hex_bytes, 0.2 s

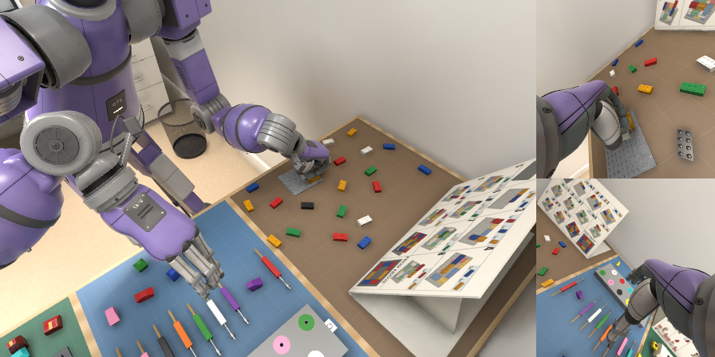R -140 430 231, 0 100 0, 85 0 -52, 96, tips 15 -12 123, 21 106 124, 4 106 125, -13 107 122. L 99 647 578, 0 100 0, -84 0 -55, 0, tips 18 -38 105, 19 -56 106, 7 -44 64, -10 -42 57. Base. Camera 655, -3 75 67, 100 4 0

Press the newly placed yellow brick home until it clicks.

800800800800800800000800800800800800800800800800800800800800800800800800800FFF8008008008007F080080080A8228007FC823800800800
